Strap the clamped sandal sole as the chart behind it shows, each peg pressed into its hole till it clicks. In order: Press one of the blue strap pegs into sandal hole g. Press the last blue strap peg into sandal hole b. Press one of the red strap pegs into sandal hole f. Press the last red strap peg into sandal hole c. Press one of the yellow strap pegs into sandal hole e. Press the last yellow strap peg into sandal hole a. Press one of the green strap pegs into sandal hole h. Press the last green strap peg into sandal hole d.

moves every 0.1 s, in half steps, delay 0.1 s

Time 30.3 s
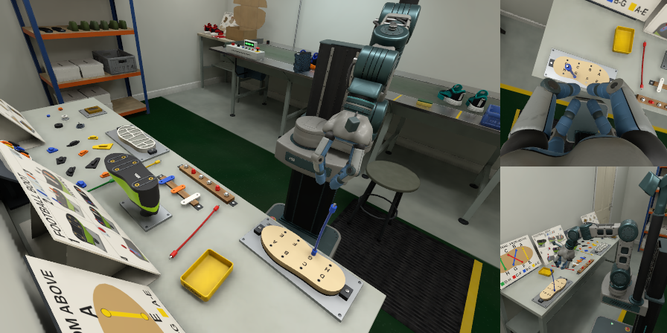C534 R554588374476593472464518591024t500478657i521500657m500522658r479500657e604514458

R531488458519526512500
R525502461516520512500
R517510470510514510500
R509512481507508507500
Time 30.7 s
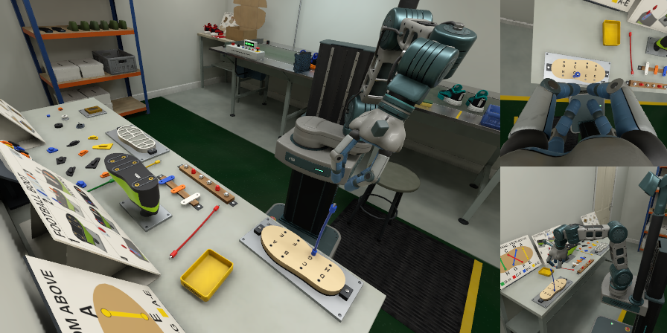C534 R560583366466593490481504598024t500478657i521500657m500522658r479500657e603516441

R504510493
hold
hold
R500502503500500500500
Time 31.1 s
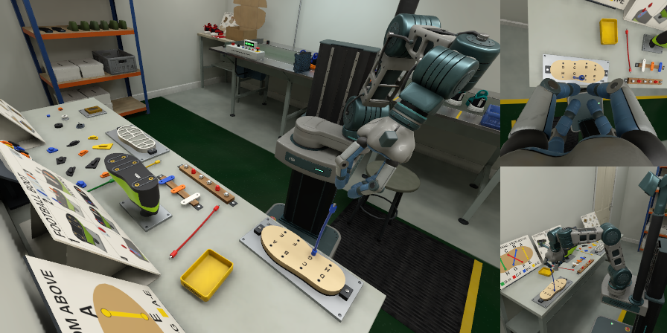C534 R561585363463593494485500599024t500478657i521500657m500522658r479500657e603518435

Rt500496501i506500502m500503501r495500502
Rt500479506i523500506m500520506r477500506
Rt500457506i568500501m500546506r432500501
Rt500442500i590500484m500561500r410500484
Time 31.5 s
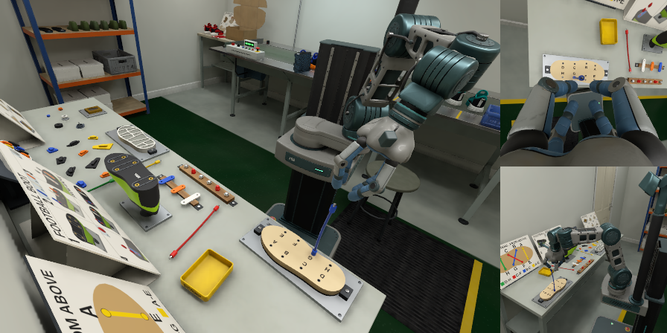C534 R560585363463593494485500599047t500466662i535500662m500532661r466500662e603518434

Rt500453495i576500476m500553494
Rt500470494r457500478
Ri517500487r482500487
Ri507500494r490500492
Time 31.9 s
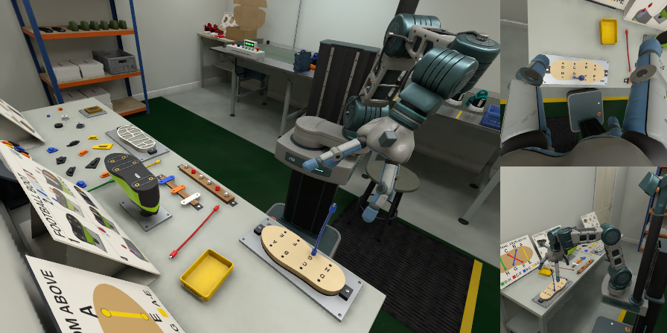C534 R560585363463593494485500599160t500409659i619500643m500590659r383500644e603518434

Ri504500496
R500510500t500512500m500488500
R494522495m500488500
R490534490t500510499m500489500
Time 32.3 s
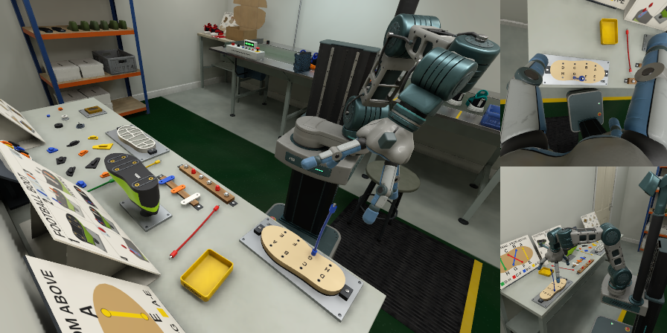C534 R560585363463593494485500599160t500410658i624500638m500591658r376500638e603518434

R485542489t500509499m500490499
R485542489t500511500m500489500
R487534493t500511500m500489500
R491528498t500511500m500489500
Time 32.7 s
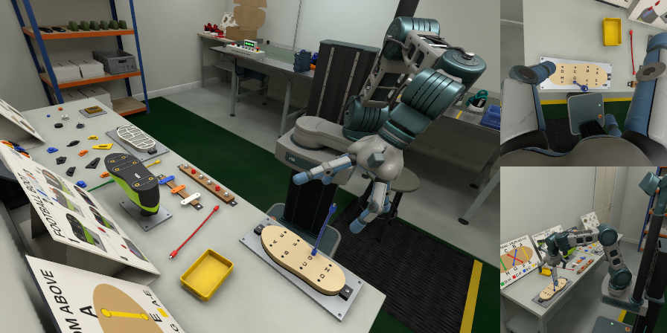C534 R557594360463593495485500599127t500427658i624500638m500574658r376500638e601520431

R493526499t500511500m500489500
R493524499t500511500m500489500
R492524500t500511500m500489500
R494518503t500512500m500489500
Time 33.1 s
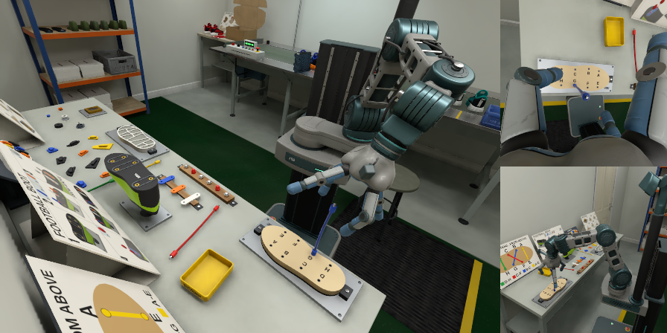C534 R555599359463593495485500599104t500439658i624500638m500562658r376500638e600520430

Rt500512500m500488500
Rt500512500m500488500
R501502501t500513500m500488500
Rt500513500m500487500
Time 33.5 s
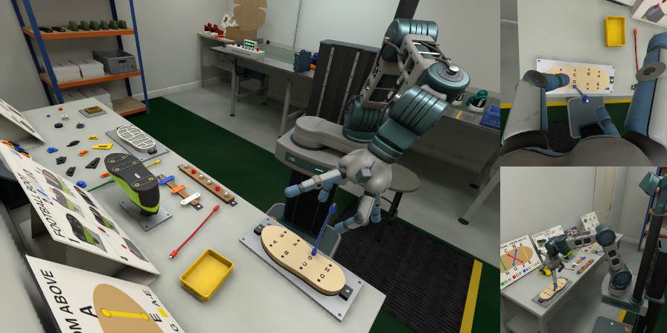C534 R554601359463593494485500599072t500456658i624500638m500547658r376500638e600521430

Rt500513500m500487500
Rt500513500m500487500
Rt500513500m500487500
Rt500506500m500487500
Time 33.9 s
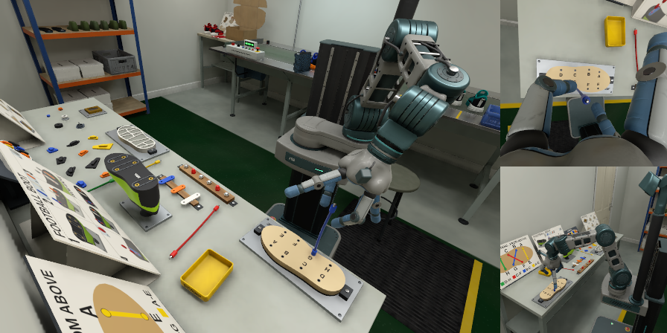C534 R554601359463593494485500599040t500473658i624500638m500532658r376500638e600521430

Rt500506499m500494499
Rm500494499
Rt500504499i499500501m500496498
Rt500507497i495500504m500489495r502500502
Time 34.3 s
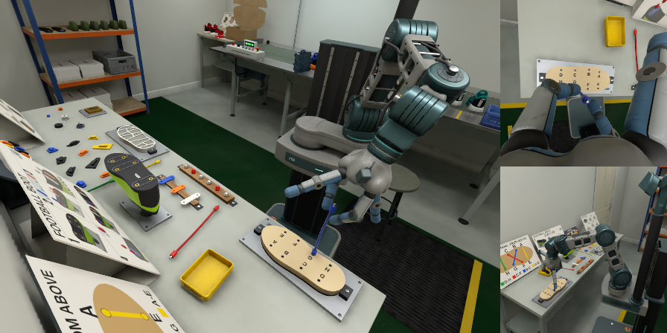C534 R554601359463593494485500599024t500479657i624500638m500523657r376500638e600521430

Rt500502499i499500500m500497499r501500500
Rt500504498i496500503m500493497r502500502
Rt500501502i503500498m500501503r499500499
Rt500501502
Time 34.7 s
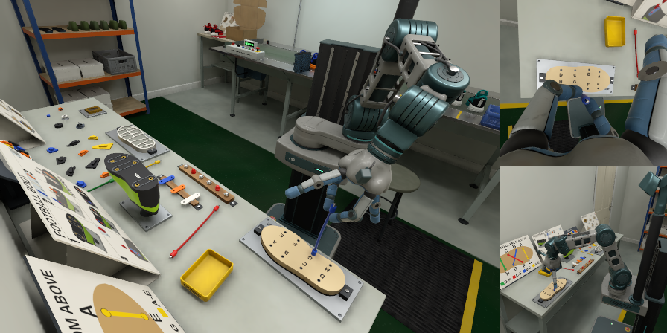C534 R554601359463593494485500599013t500484655i621500640m500516655r377500639e600521430

Rt500501502m500501503
Rt500504501m500497501
Rt500505500m500495500
Rt500506500m500495500
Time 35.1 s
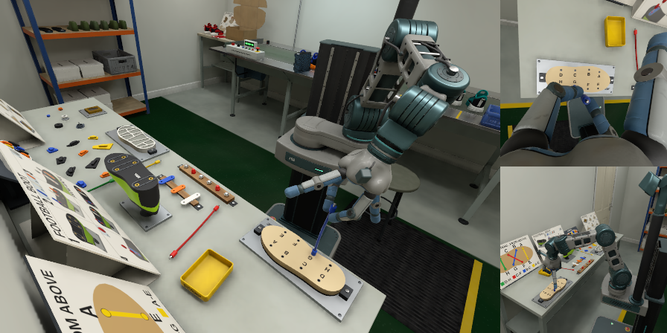C534 R554601359463593494485500599011t500486658i624500638m500516658r376500639e600521430

Rt500506500m500495500
Rt500506500m500494500
Rt500504499m500495499
Rt500509495i499500501m500487494r501500501
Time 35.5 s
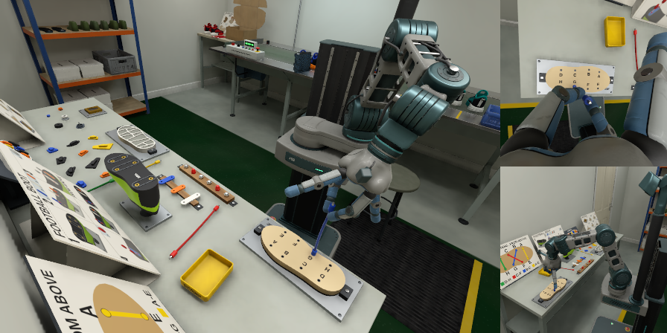C534 R554601359463593494485500599004t500491659i624500638m500514659r376500638e600521430

Rt500516491i496500504m500478488r504500504
Rt500520488i493500506m500472483r507500506
Ri493500506m500473483r507500506
Ri493500505r507500506
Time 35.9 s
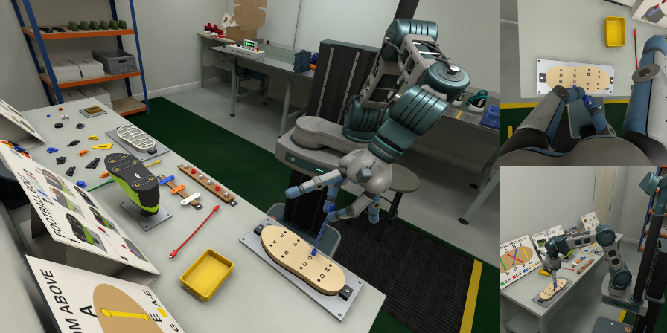C534 R554601359463593494485500599003t500490659i620500642m500513659r381500643e600521430

Ri493500505r507500505
Ri493500505r506500504
Ri493500505r505500504
Ri493500505r507500504
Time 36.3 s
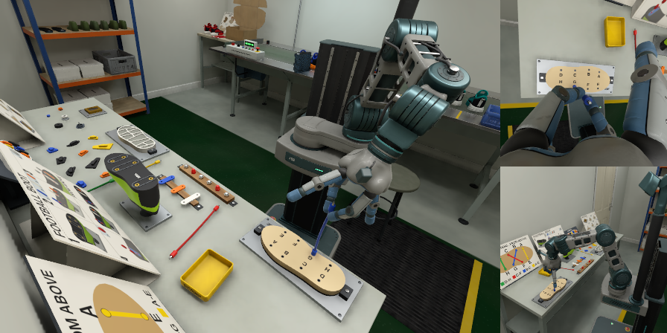C534 R554601359463593494485500599003t500490659i611500648m500513659r389500649e600521430

R493506505501500499500i493500504r506500504
R476510505501498496500r503500502
R454518506502496491500r504500502
R435526508502494489500i496500502r502500501
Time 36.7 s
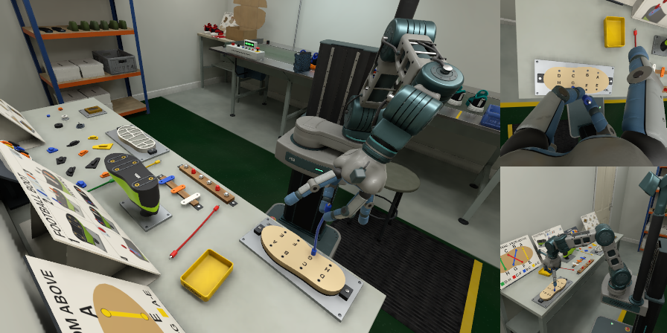C534 R551601359465593494484500599003t500490659i604500653m500513659r394500652e599521429

R427538506502492483500i495500502e438520459
R426548500503490479500r502500501
R439558498503490479500i496500502
R453566498505490480500r502500501
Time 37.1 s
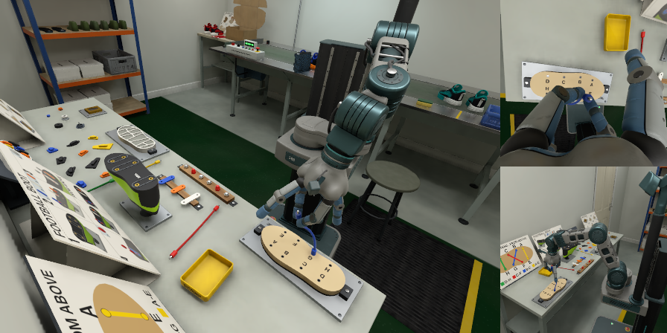C534 R536609360477597496478499598003t500490659i599500655m500513659r397500654e588522425

R473566500504490481500r502500501
R492564503501492484500r502500501
R507556507502496489500
R519544506501498493500r502500501
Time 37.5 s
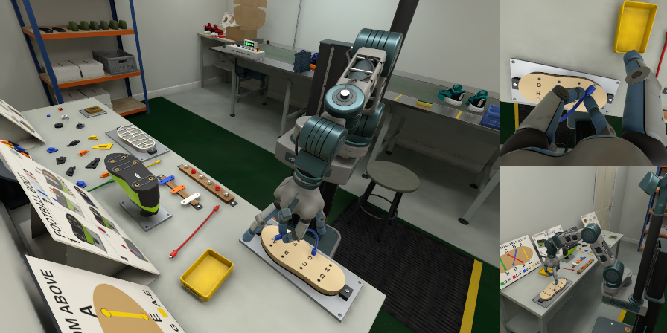C534 R531623359489599498472499596003t500490659i597500656m500513659r399500655e577526419

R526532505t500516491m500479488
R530528509499498499500t500512494i499500500m500485492
R530524509r501500500
R530522509
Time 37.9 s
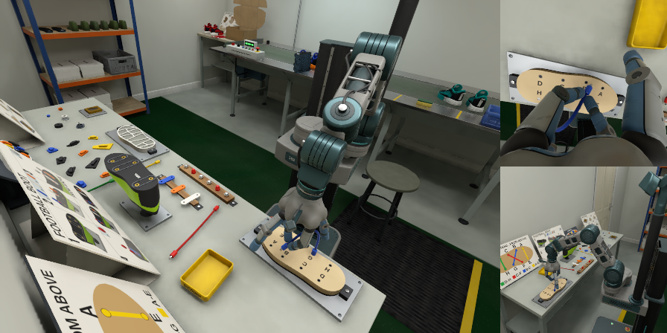C534 R536630360492600498471500596003t500490659i597500656m500513659r400500655e577528417

R521516506i501500500r501500500
R513508504r502500501
hold
hold
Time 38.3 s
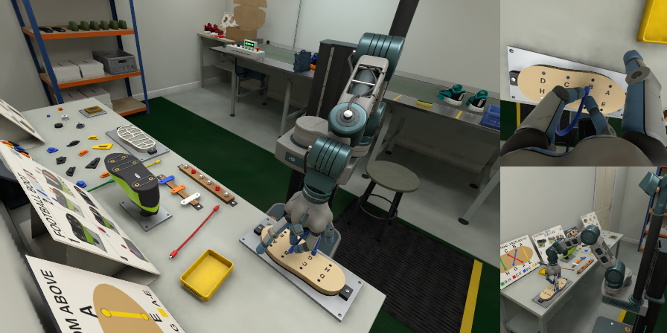C534 R540632361492600498471500596003t500490659i597500656m500513659r402500656e579528417

hold
hold
hold
hold
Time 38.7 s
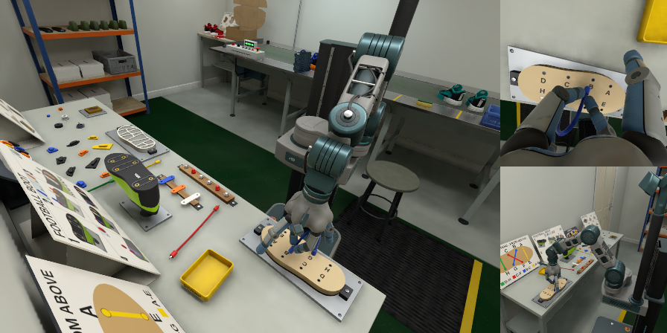C534 R540632361492600498471500596003t500490659i597500656m500513659r403500656e579528417

R499506501
R497512500
R499514499
R499512499
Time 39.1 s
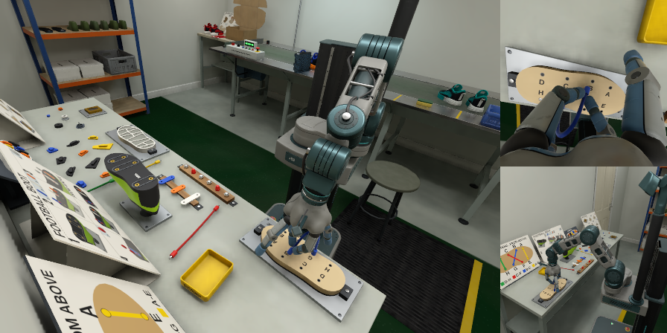C534 R539634360492600498471500596003t500490659i597500656m500513659r403500656e578529417

R500508500
Rt500513493m500484491
Rt500514492m500481490
Rt500516491m500479488
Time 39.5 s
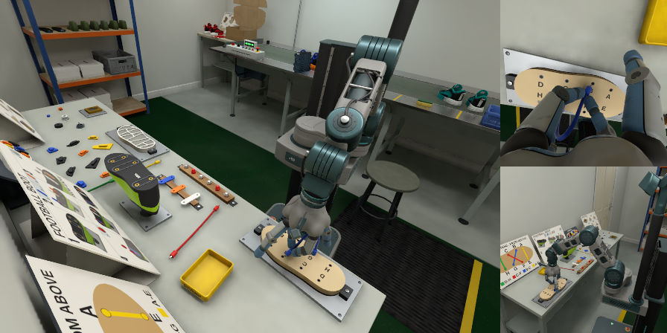C534 R539635360492600498471500596003t500491659i597500656m500513659r403500656e577529416

Rt500517491m500477487
Rt500519489m500475485
Rt500520488m500473483
hold
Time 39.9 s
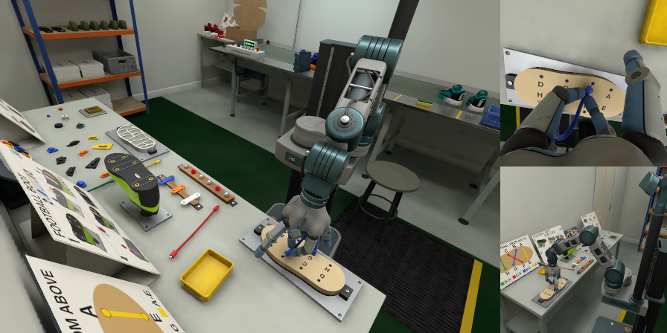C534 R539635360492600498471500596003t500491659i597500656m500513659r403500656e578529416

hold
R503504506
R505506507
R502506504
R499504501
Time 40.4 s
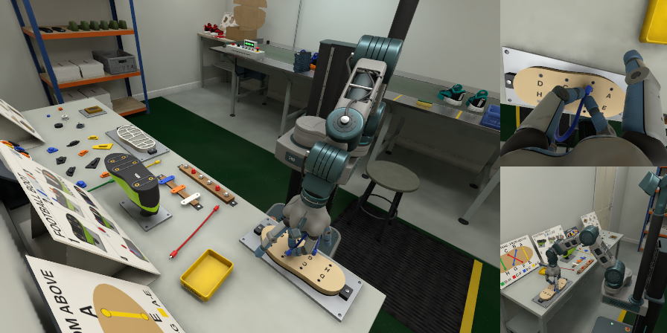C534 R539635360492600498471500596003t500491659i597500656m500513659r403500656e578529416

R494504500
R494504500
R494504500
R496502502
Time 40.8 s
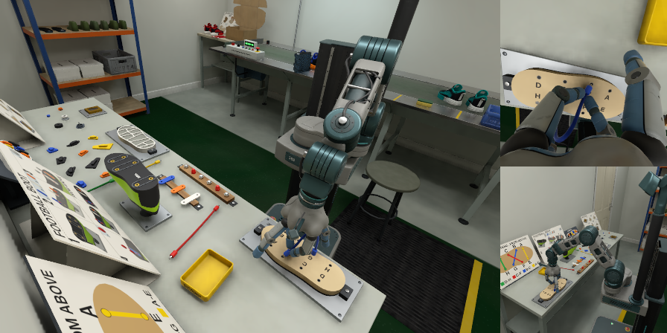C534 R538635360492600498471500596003t500491659i597500656m500513659r403500656e577530416

R496502502
hold
hold
hold
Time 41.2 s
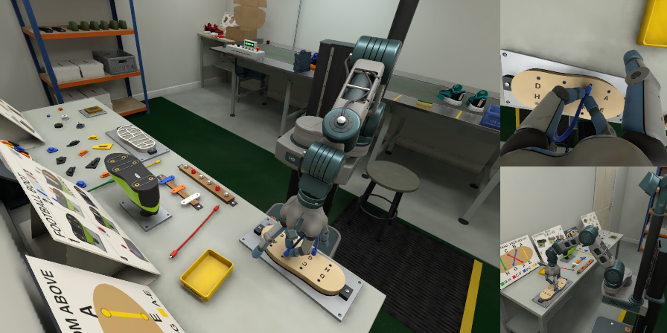C534 R537635360492600498471500596003t500491659i597500656m500513659r403500656e576530415

hold
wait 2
R496502502
R492500500
R487498499
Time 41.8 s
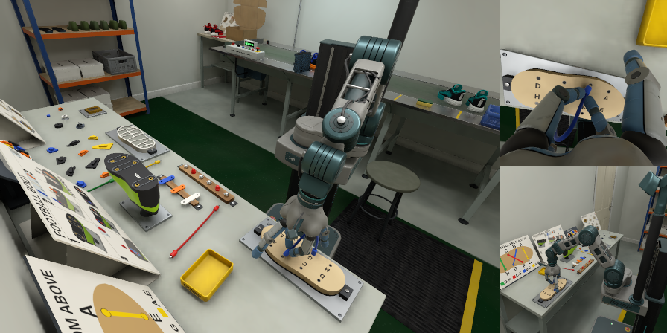C534 R537635360492600498471500596003t500491659i597500656m500513659r403500656e576530415

R487498499
R487500499
R487502499
R487502499
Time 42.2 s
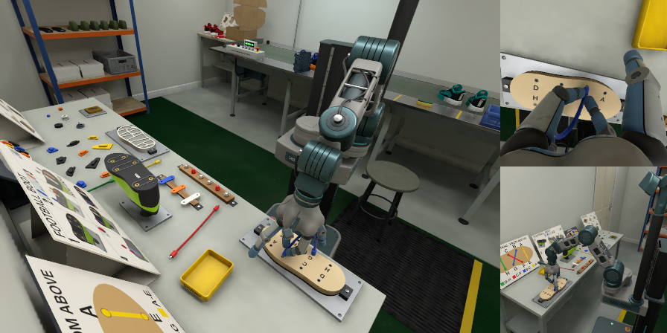C534 R535634359492600498471500596003t500491659i597500656m500513659r403500656e575530415

R487502499
R490504499
R492506500
R494508500
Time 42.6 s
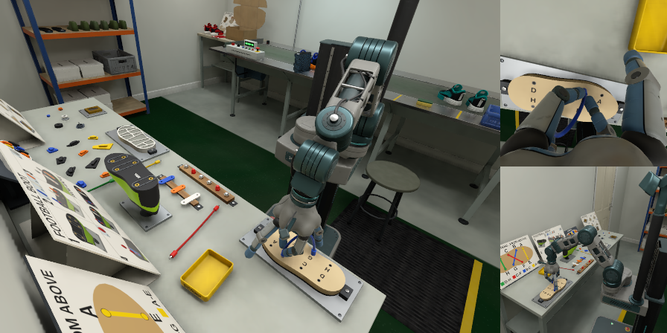C534 R533634359492600498471500596003t500491659i597500656m500513659r403500656e574530414

R496510502t500519489m500475485
R497514503t500515492i502500499m500481490r497500498
R497518503t500510495i506500496m500487494r493500496
R500520503i510500494m500488494r489500494
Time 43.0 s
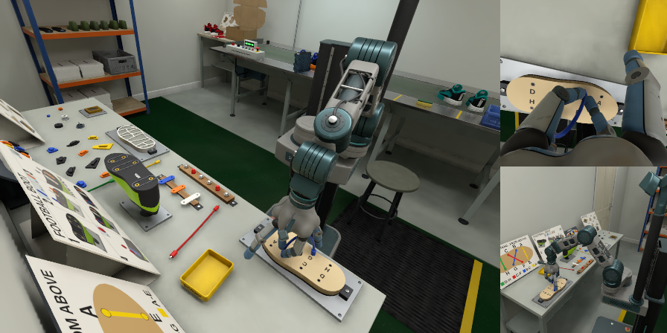C534 R532635359492600498471500596003t500491659i598500656m500513659r403500656e573531414

R500522503i511500493r489500494
R501524501i510500494r491500495
R502524504i507500496r494500496
Ri505500497r496500497
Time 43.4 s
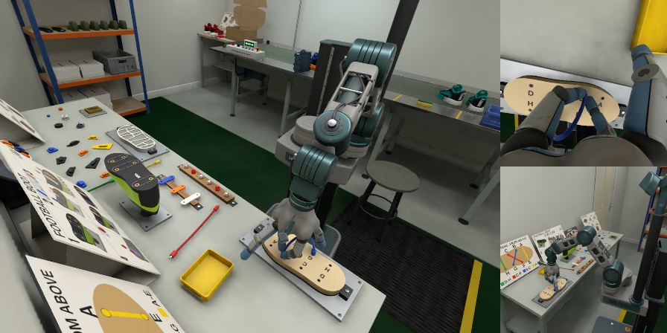C534 R532637358491600497471500596003t500491659i609500649m500514659r391500650e573531413

Rr497500498
hold
hold
R502516504
R503512503i499500501r501500501
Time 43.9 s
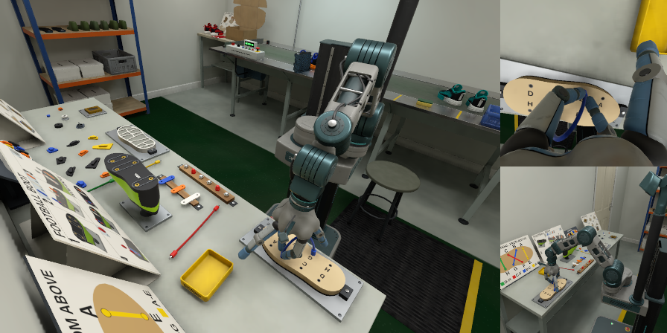C534 R532637359491600497471500596003t500491659i614500646m500514659r386500646e573531413

R503508503i497500502r503500502
R502502504i495500503r504500503
R502500504t500509496i494500504
R500498503t500508496m500489495r503500502
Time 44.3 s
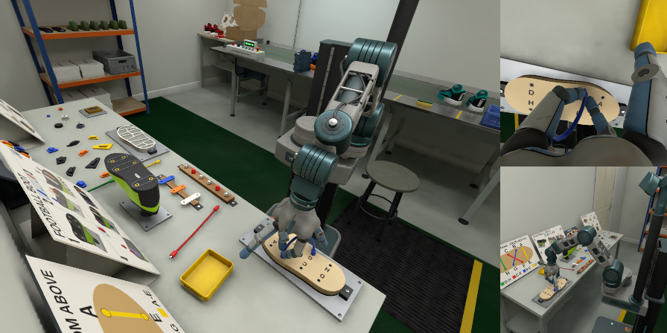C534 R533636359492600497471500596003t500491659i610500649m500514659r389500649e573531414

R501498501t500506497i499500501m500492497r501500500
Ri502500499r498500499
R500500503t500502498i506500496m500496498r495500496
Rt500494498i511500492m500503498r490500492
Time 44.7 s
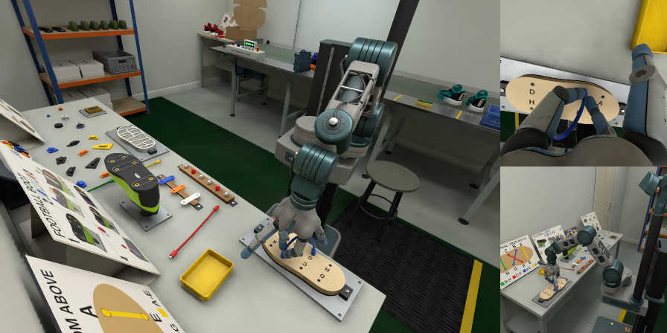C534 R533636359492600498471500596004t500491659i609500650m500514659r389500649e574531414

Rt500489498i513500490m500507498
Rt500488499i511500491m500508499r494500495
Rt500493500r494500495
Rm500503500
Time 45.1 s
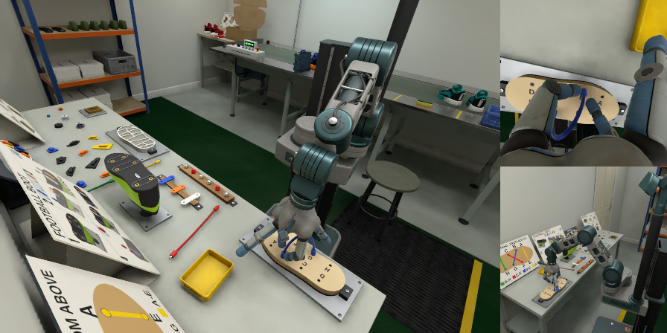C534 R533635359492600498471500596018t500481657i621500641m500519657r381500642e574530414

hold
Rr498500498
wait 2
R503486503
R503470503
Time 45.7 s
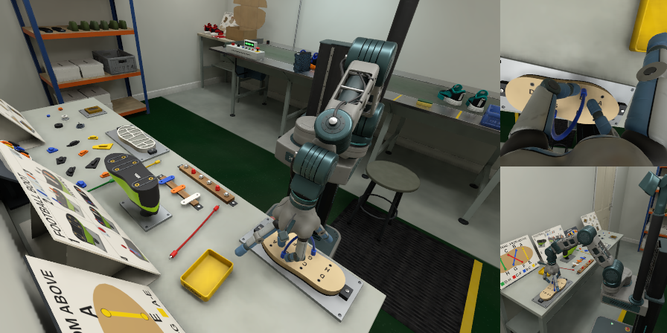C534 R533635359492600498471500596024t500479657i624500638m500522657r376500638e574530414

R506452503
R506438503501500499500
R504428504503500494500e493498499
R502428504504502493500
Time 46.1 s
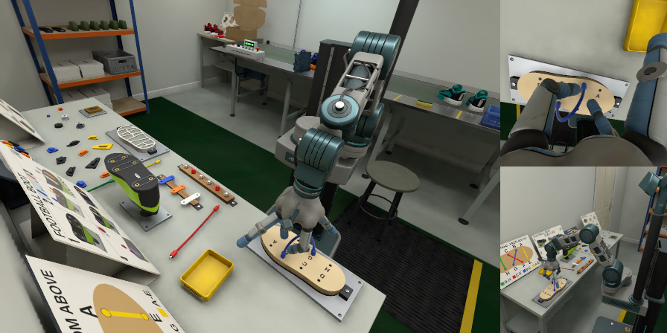C534 R533628359492600497471500596024t500479657i624500638m500522657r376500638e576527417

R502442504503500494500
R501462501501500496500
R501482501
hold
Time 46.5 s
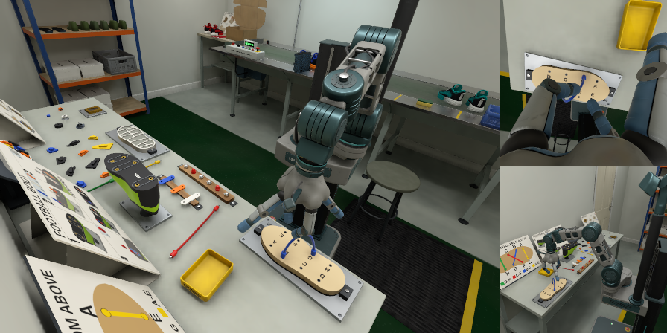C534 R534613359496600499471500596024t500479657i624500638m500522657r376500638e576525420

hold
hold
Rt500496501i499500501m500503501r501500501
Rt500479506i492500507m500521506r508500507
Rt500457506i481500514m500546506r519500514
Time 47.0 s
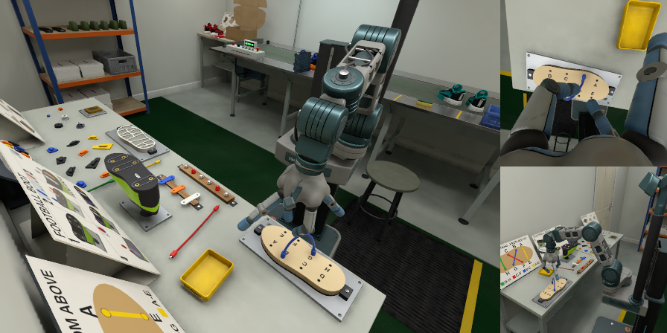C534 R533612359496600499471500596025t500478658i624500638m500522657r376500638e576525420

R503500503t500442501i474500517m500560501r526500517
Rt500452495i477500513m500553495r523500513
Rt500470493m500533493
Rr507500503
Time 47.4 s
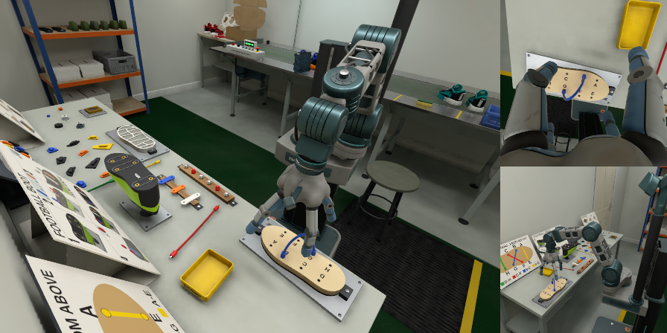C534 R534612359496600499471500596140t500419662i600500655m500578662r399500655e576524420

hold
hold
R488504513501500499500t500512500i487500500m500489500r513500500
R474508525506500497500
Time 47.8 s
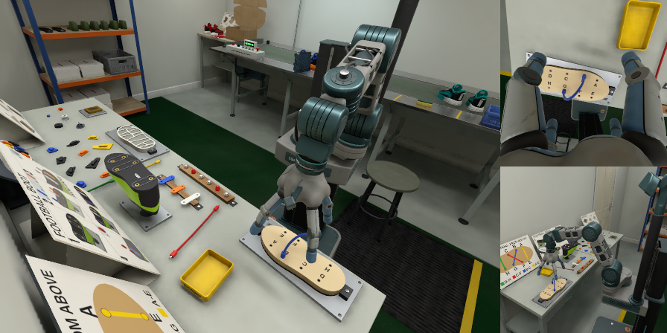C534 R534612359496600499471500596160t500407657i594500657m500593658r406500657e576524420

R454512541510500495500t500511500i489500500m500489500r511500500
R438516552511498494500t500511499i489500499m500490499r510500499
R426518562512498492500t500511500i489500500m500490500r511500500
R421518568515498492500t500511500i489500500m500489500r511500500
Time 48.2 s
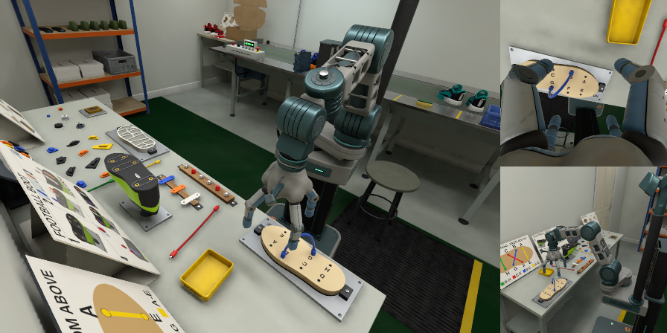C534 R524614367500600505471495595138t500422658i579500658m500580658r420500658e570525419

R419520570515498492500t500512500i488500500m500489500r511500500
R421520568515498492500t500512500i488500500m500489500r511500500
R419520570515498492500t500511500i488500500m500489500r511500500
R418520568515498492500t500512500i488500500m500489500r511500500
